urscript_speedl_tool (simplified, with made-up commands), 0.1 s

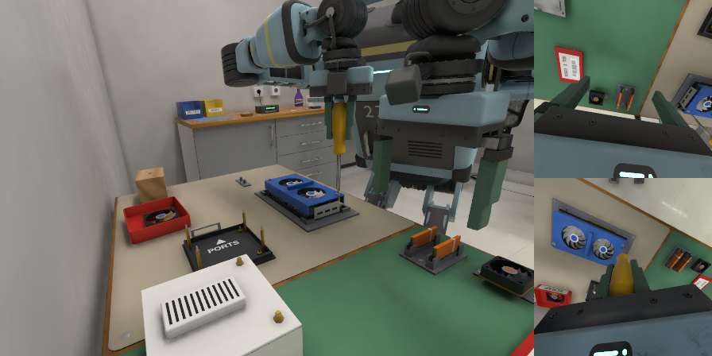R 141 94 537, -1 100 -2, 90 0 -44, 27. L 181 137 297, 0 100 0, -46 0 89, 110. Base. Camera 274, -2 32 95, 100 6 0

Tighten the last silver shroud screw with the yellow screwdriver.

right: speedl(in_tool([0.009, 0.000, 0.033, -0.03, 0.04, 0.11]), a=5)
right: rq_move(255)
left: speedl(in_tool([0.000, 0.000, 0.000, 0.00, 0.00, 0.00]), a=5)
left: rq_move(0)
set_base([0.000, 0.000, 0.00])
